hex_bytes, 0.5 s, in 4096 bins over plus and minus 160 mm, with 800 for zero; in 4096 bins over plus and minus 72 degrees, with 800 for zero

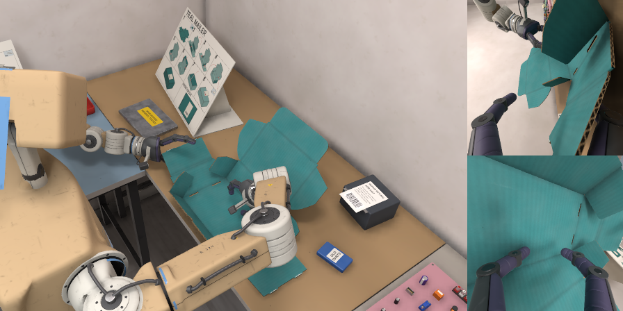R 41 984 851, -32 81 49, -52 -58 63, 51, tips 0 -33 145, 0 34 147. L -102 935 992, 98 4 -18, -4 100 1, 102, tips 0 62 145, 0 -56 147. Base. Camera 1019, 2 68 73, 100 -3 0

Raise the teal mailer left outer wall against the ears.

8008008008008008007638008008008008008008D26C088788F7FD7FB4098007C480A800800800800800800
